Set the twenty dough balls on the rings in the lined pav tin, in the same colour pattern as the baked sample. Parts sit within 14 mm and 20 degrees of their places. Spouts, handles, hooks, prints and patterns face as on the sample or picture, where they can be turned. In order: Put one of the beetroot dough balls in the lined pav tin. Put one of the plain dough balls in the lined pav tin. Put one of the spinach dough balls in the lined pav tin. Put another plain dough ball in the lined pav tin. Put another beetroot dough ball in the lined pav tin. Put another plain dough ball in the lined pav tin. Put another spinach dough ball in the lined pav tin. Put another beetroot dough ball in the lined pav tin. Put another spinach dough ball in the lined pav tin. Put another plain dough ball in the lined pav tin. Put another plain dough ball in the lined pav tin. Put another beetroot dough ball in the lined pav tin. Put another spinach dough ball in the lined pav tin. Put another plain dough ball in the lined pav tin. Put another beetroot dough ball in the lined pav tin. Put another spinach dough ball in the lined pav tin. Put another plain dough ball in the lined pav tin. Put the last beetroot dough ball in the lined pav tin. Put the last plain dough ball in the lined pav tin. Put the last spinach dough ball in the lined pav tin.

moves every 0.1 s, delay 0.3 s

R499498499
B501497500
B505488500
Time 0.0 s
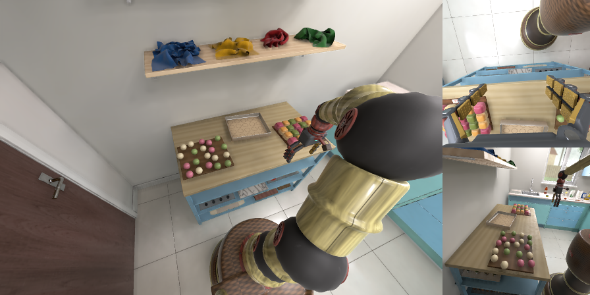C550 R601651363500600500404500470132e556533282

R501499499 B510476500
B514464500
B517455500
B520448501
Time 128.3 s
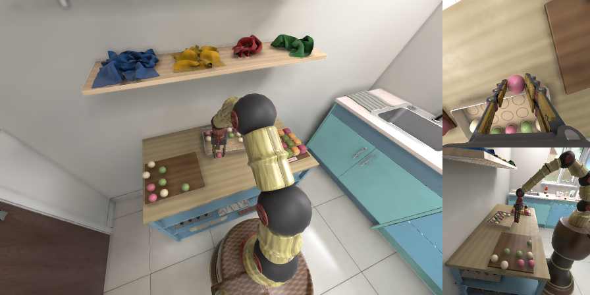C550 R500695401500600499400500504042e523557324

R543500531501513499500
R543500531501513499500
R543501531501513499500
R541504530501513500500
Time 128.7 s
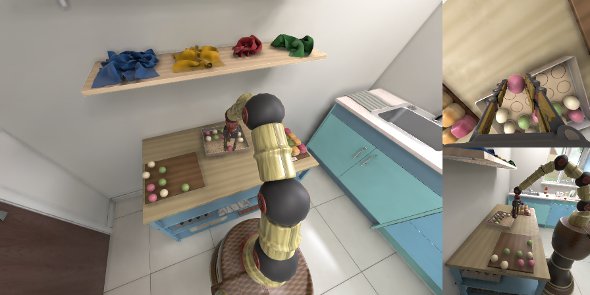C550 R519695415499600499403500525042e531562332

R533508524501511500500
R523510516500508499500
R511507508501504499500
R502503502
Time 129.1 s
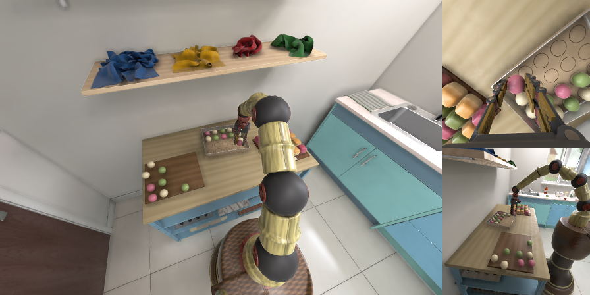C550 R537697428499600500410499543042e540569340

R499500498
hold
hold
hold
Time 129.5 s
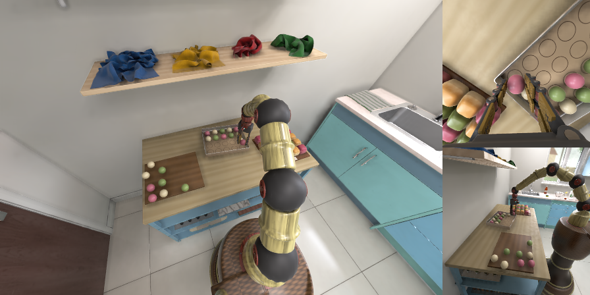C550 R541701432500600500412500548042e543573344

hold
hold
R498497498
hold
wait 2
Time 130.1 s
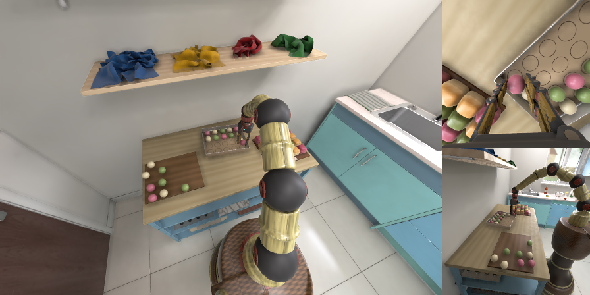C550 R541701432500600500412500548042e543573344

R499506499
R499514498
R500519498
R500518499
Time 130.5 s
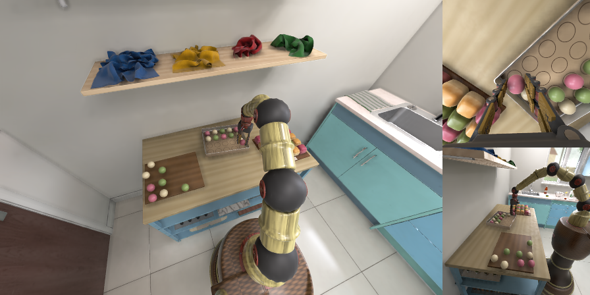C550 R541701432500600500412500548042e542573344

R500512498
R499505498500500500508
R500501499
hold
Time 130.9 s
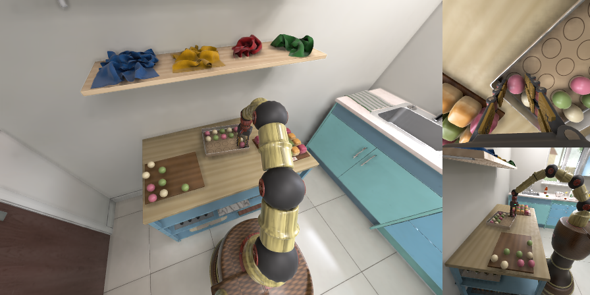C550 R541709432500600500412500548042e542578346

R500498499
hold
hold
hold
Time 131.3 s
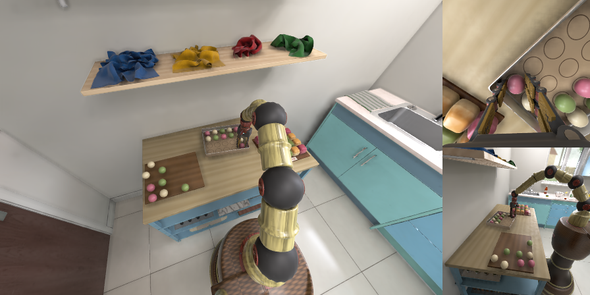C550 R541711432500600500412500548044e542579347

hold
R499490499
R499480498
R496471496
R491467490500500500505
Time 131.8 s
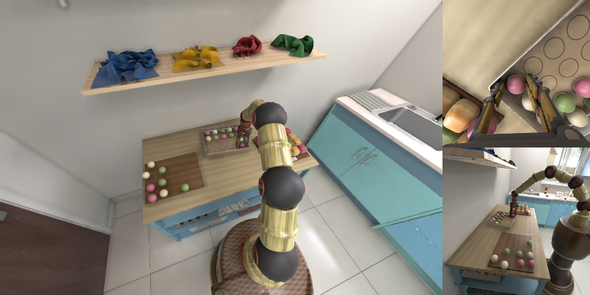C550 R541711432500600500412500548051e542579347

R478473480
R466482470
R460491464
R459494463
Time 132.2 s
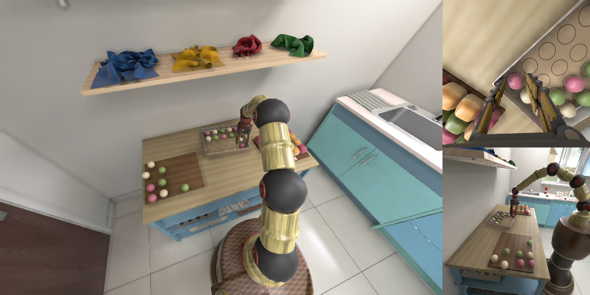C550 R539700430500600500412500548050e541572342

R460497463
R461498463
R461499464499499500500
R461499463
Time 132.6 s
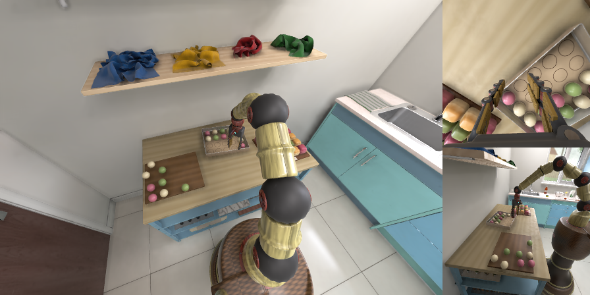C550 R523695416500600501412500548055e534562333

R460498464
R461498463
R461498464
R461498464500499501500
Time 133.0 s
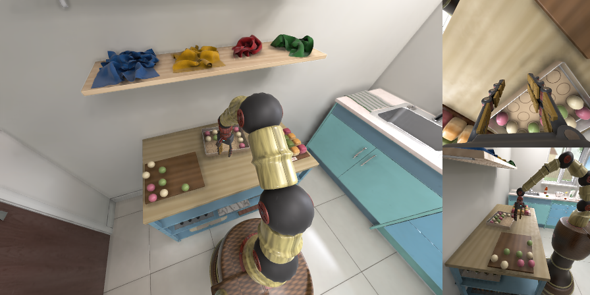C550 R506696400501600500412501547056e526557324

R461499464
R462499463
R462498464
R461498464
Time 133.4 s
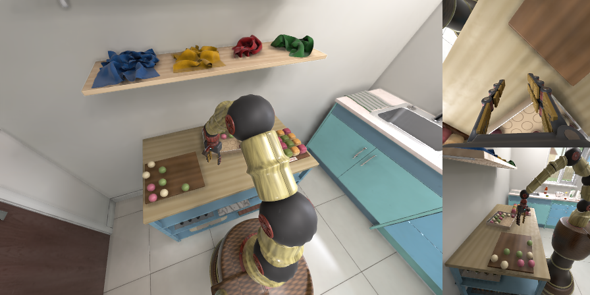C550 R488695385501600501412500547056e518553315

R461498465499499501500
R461499464
R462500464
R463501465
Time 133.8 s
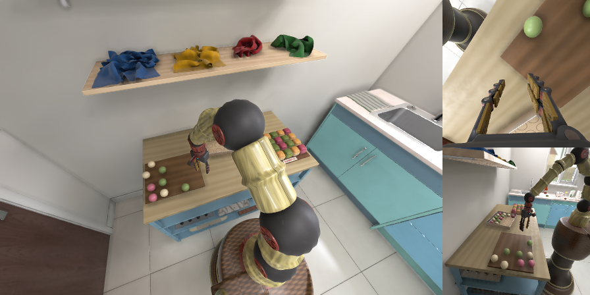C550 R471695369501600501411500547056e511551307

R469503470
R477505478
R488504488
R497502496
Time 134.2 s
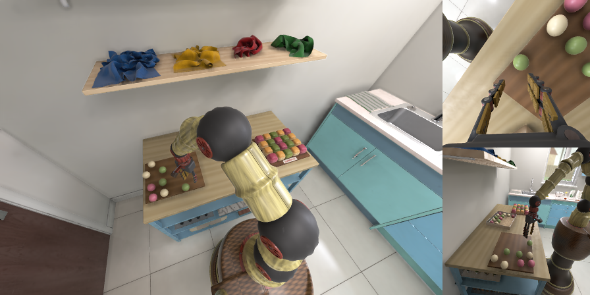C550 R454696353501600501411500546055e504551301

R501500499
hold
hold
hold
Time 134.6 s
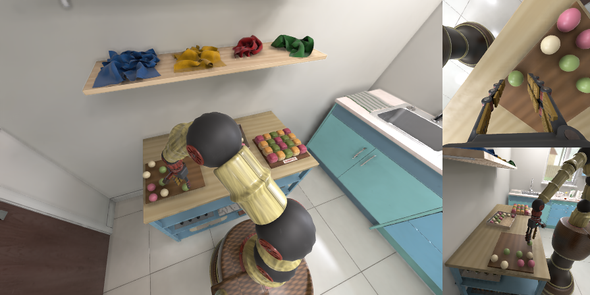C550 R447698347500600500411500546056e500552299

hold
hold
R502498500
R503498500
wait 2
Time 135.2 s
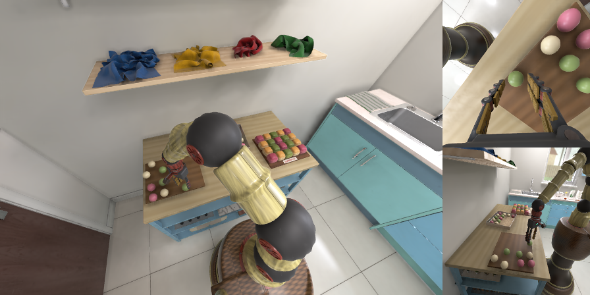C550 R447698347500600500411500546055e500552299

hold
R501507500
R502515500
R502520499
R501518499
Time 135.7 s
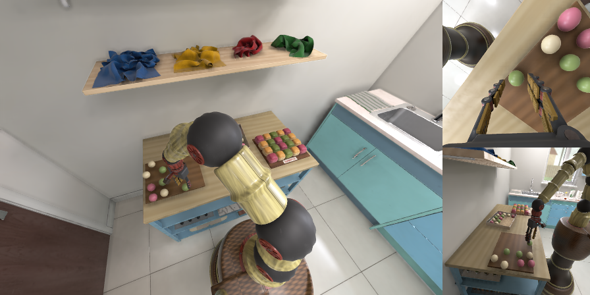C550 R447698348500600500411500546056e500552299

R501512499
R502506499
hold
hold
